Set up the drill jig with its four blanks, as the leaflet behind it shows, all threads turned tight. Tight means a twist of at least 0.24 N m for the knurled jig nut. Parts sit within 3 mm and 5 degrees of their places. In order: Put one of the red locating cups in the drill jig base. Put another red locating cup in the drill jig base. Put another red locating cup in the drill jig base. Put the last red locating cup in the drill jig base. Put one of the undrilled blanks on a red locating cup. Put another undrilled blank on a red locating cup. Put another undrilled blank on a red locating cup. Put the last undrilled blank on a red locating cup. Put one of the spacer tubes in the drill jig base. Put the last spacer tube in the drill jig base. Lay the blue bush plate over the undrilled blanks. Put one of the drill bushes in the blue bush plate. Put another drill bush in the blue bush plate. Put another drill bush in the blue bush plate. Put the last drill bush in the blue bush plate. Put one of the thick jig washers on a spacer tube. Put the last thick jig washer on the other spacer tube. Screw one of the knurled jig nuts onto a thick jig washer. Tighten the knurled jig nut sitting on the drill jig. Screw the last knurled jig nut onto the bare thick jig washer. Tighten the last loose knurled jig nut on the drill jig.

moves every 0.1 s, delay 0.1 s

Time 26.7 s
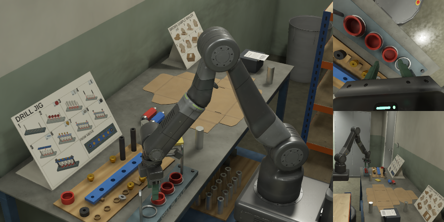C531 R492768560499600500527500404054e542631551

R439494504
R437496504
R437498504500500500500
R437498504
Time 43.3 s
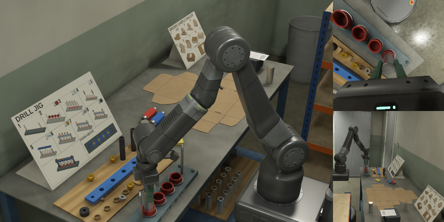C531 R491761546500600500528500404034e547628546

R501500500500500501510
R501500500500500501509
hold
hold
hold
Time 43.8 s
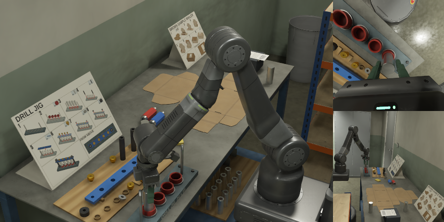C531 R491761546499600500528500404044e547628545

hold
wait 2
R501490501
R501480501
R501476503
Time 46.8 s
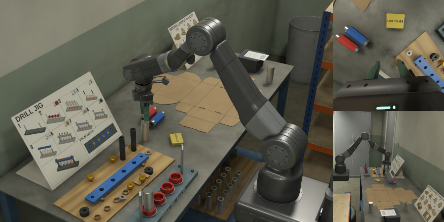C531 R483754657500600500528500404049e538643603

hold
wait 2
R500499498
hold
hold
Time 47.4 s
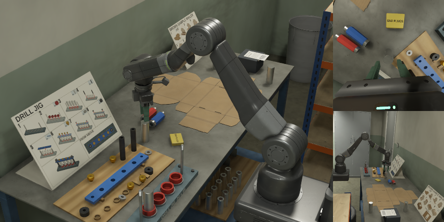C531 R483754657500600500528500404049e538643603

hold
R501507499
R501515499
R501523500
R500525500
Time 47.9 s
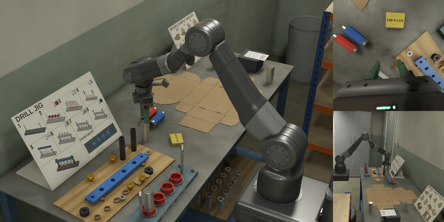C531 R483757657500600500528500404049e536645603

R501522499
R501514499
R501506499
hold
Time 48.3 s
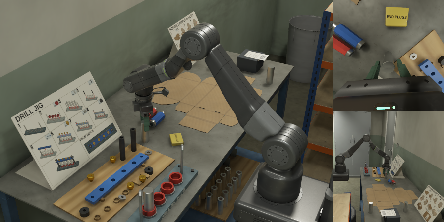C531 R483766657500600500528500404049e533649605

hold
R501499499500500500472
hold
hold
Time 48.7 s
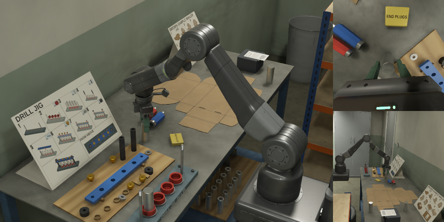C531 R483767657500600500528500404047e533649605

hold
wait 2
R500490500
R500481500
R501477500
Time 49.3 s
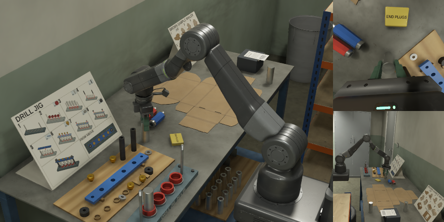C531 R483766657500600500528500404034e533648605

R501479498
R502484492
R503489482
R505492467
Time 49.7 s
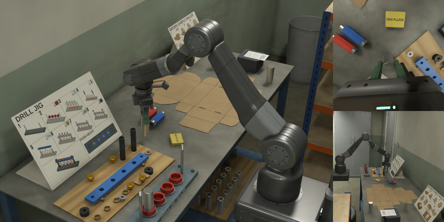C531 R483758656500600500528500404034e536644603

R507492453
R509492443
R510493439
R511493437
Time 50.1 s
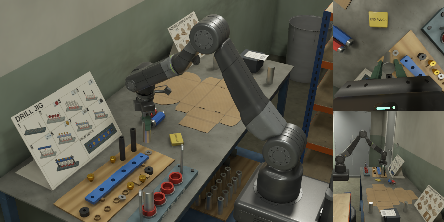C531 R486755638500600500528500404034e541636592

R511493437
R510494437
R510494437
R510494436
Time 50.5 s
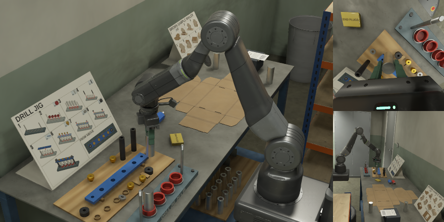C531 R491752611500600500528500404034e547628577

R510494437
R510495437500500500500
R510495438
R510496443
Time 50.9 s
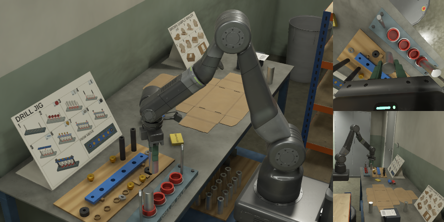C531 R495751584500600501528501404034e554623564

R509498451
R506501462
R504503473
R502506485
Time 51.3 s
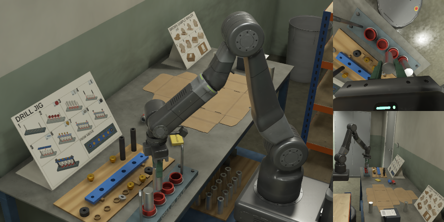C531 R499750563500600501528501404034e558621555

R501508495
R501505500
R501501501
hold
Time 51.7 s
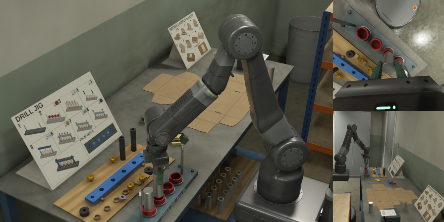C531 R499753559500600500528500404034e557622553

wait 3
R501499501
hold
R501499501
R501499501
hold
R501500501
R501503500
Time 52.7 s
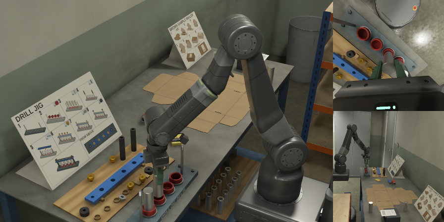C531 R499753559500600500528500404034e556622553

R501507500
R501510500
R501511501
R501511501
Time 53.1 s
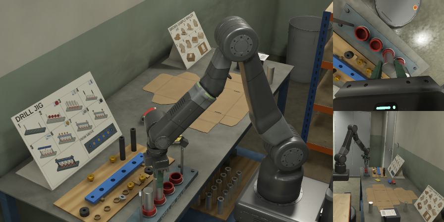C531 R499757559500600500528500404034e554624553

R501509501
R501505500
hold
R501500500
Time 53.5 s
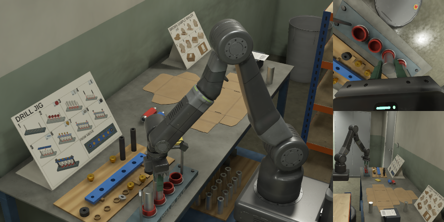C531 R499761559500600501528500404034e550625552

hold
R501501500499500501510
R501501500499500501509
hold
hold
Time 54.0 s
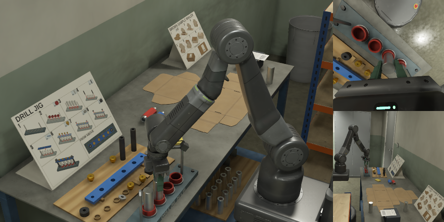C531 R499761559499600500528500404044e551625552

hold
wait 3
R501489501
R501479501
R500474501500501500500
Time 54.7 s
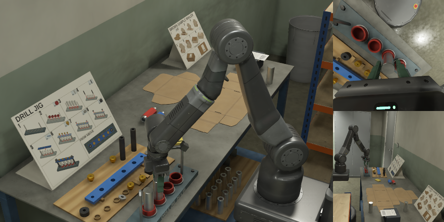C531 R499760559500600500528500404043e552625552

R498473502500504500500
R492467505500514500500
R487459508500524500505
R483453511500532499500
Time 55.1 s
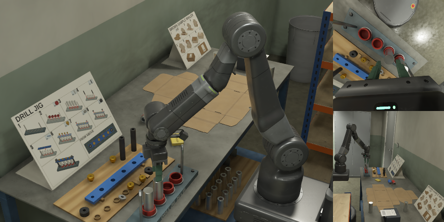C531 R497748560499600500519500402043e560621555

R481452512500535499500
R483460511500527500500
R487470509500517500500
R492484506500508500500
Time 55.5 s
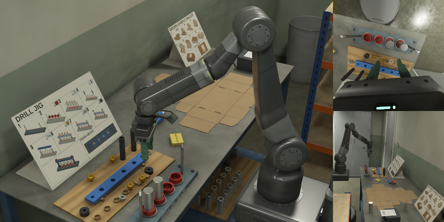C531 R490728565500600500474500403048e566618557

R495494503
R498499502
hold
hold
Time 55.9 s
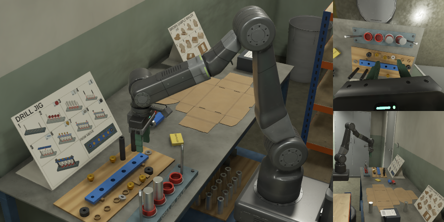C531 R487724566500600500467500405048e566618558

hold
B500498500
B500492500
B500482500
B500472501
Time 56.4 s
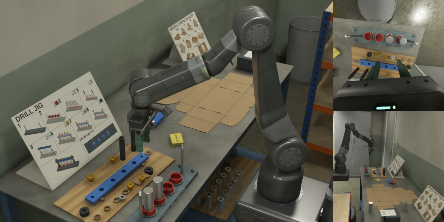C531 R487724567500600500468500405048e567618559

B500464501
B500456501
B500449501
B500443501
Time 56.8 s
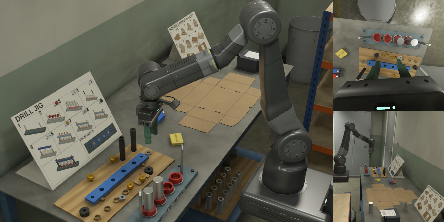C531 R494724580500600500468500405048e574618572

B501438501
B501434501
B500431501
B500429501
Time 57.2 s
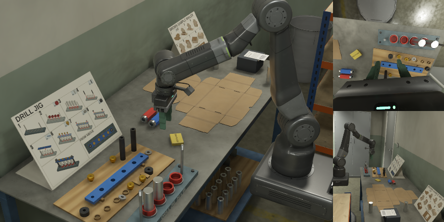C531 R507724602500600500468500405048e586618594

B500429502
B501430502
B500432501
B500436501
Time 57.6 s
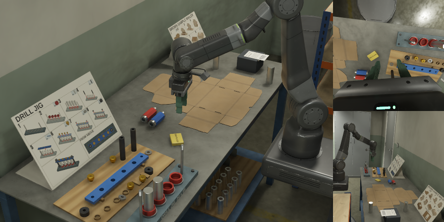C531 R521724628500600500469500405048e600618621

B500441501
B500447501
B500453501
B500461501
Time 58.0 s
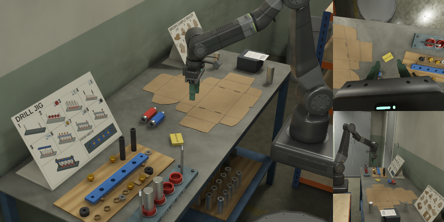C531 R533724651500600500469500405048e613618643

B501469501
B500478500
B500487500
hold
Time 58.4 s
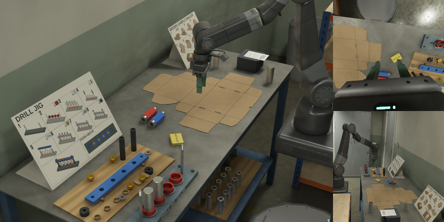C531 R540724663500600500469500405048e619618656

hold
hold
hold
hold
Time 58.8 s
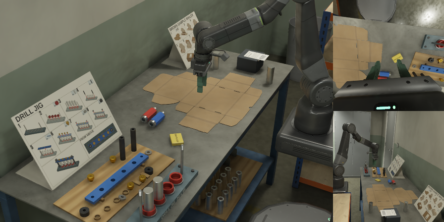C531 R540724664500600500469500405048e620618656

R503501510
R505503522
R508505539
R511507551
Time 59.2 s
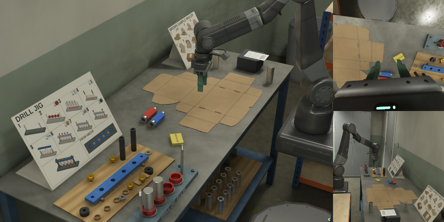C531 R541725668500600500469500405048e620618658

R513509560
R513510563
R513510565
R513509565
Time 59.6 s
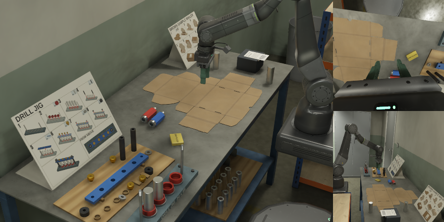C531 R545729692500600499469499405048e618619666

R513509564
R514509564
R513509565
R513509565
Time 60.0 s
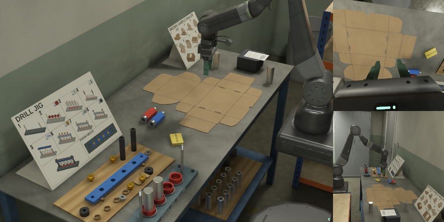C531 R550733719500600499469499405048e614622677

R513510564
R513510564
R513509564
R513509564
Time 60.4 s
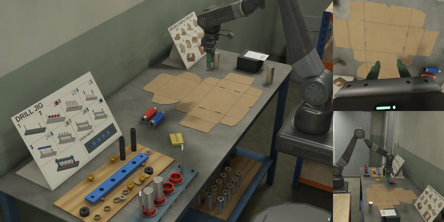C531 R555737747500600499469499405048e609628692

R513509563
R513510563
R513509563
R513509564
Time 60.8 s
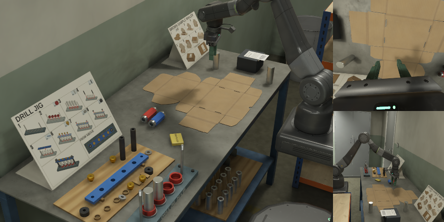C531 R560742775500600499469499405048e606637709

R513510563
R513511562
R512510559
R511510555
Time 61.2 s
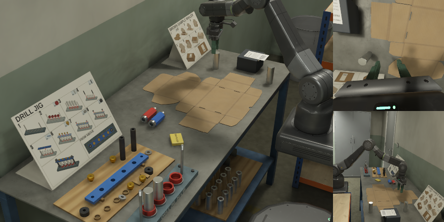C531 R566746802500600499469499405048e604651726

R509510545
R507511533
R504510519
R502509508
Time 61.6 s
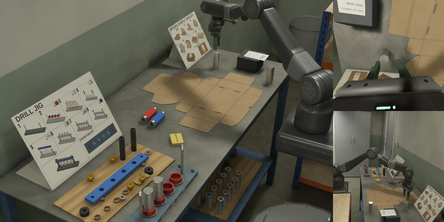C531 R569751823500600499469499405048e604668740

hold
hold
hold
hold
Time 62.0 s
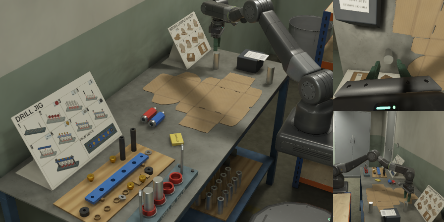C531 R570754825500600500469500405048e603671742

hold
hold
R500499498
R500499497
hold
R500498498
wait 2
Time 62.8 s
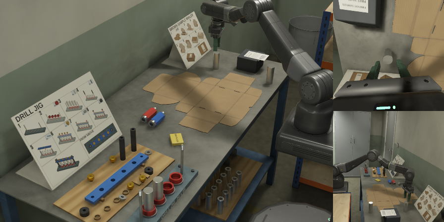C531 R570754825500600500469500405048e603670741

R501507499
R501516500
R501523500
R500524499
R501520498
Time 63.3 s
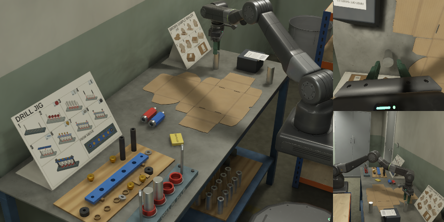C531 R570760825500600500469500405048e603673743

R501514498
R500506499
R500501499
hold
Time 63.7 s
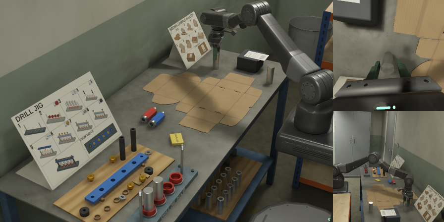C531 R570767825500600500469500405048e602676744

R501498499501500500473
hold
hold
R500499498
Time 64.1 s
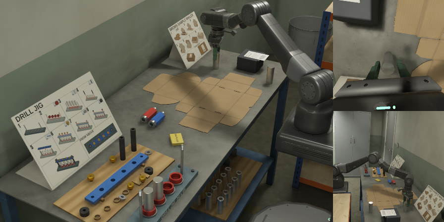C531 R570766825500600500469500405048e602675744

hold
hold
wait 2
R500489499
R500479499
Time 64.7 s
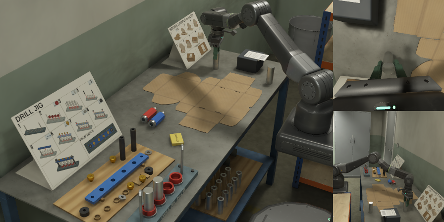C531 R570766825500600501469500405034e602675743

R500474499
R500477496
R497482485
R494486472
